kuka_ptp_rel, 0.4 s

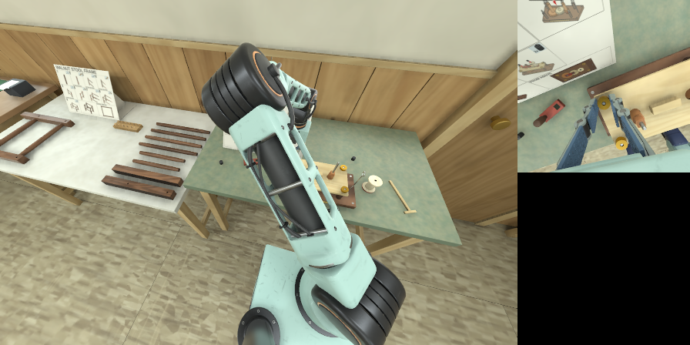R joints -59 51 -58 102 51 57 165, 506 158 105, 1 0 -100, -8 -100 0, 27. Torso joints 386. Base. Camera -11 154 692, 55 16 -82, 27 -96 0

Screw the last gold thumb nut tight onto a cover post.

PTP_REL {A1 -0.07, A2 -0.08, A3 -0.04, A4 0.02, A5 -0.07, A6 -0.01, A7 0.08}
GRIP(37.9)
